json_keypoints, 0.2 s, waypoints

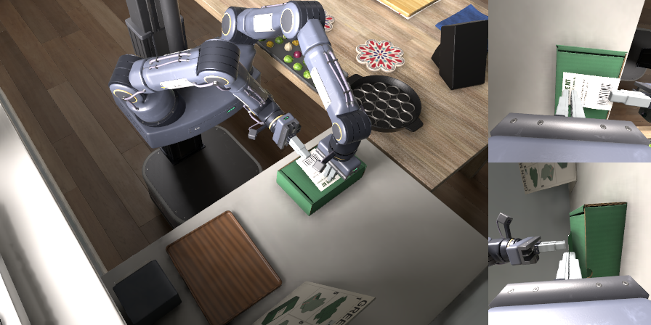R 512 87 90, 99 -4 -14, -14 0 -99, 0. L 609 87 101, -9 0 -100, -100 0 9, 4. Base. Camera 957 -467 1034, -46 34 -82, 61 79 -1
{"right": {"points": [393.8, 91.1, 106.9, 513.9, 86.6, 99.8, 511.1, 86.5, 79.8]}, "left": {"points": [620.0, 86.1, 220.2, 596.9, 86.8, 101.9, 621.1, 86.7, 99.6]}, "base": [0.0, 0.0, 0.000]}

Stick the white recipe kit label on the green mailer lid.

{"right": {"points": [393.9, 90.9, 100.2, 514.1, 86.4, 93.1, 511.1, 86.3, 73.0]}, "left": {"points": [620.1, 86.0, 213.4, 595.7, 86.6, 95.1, 622.8, 86.4, 92.7]}}
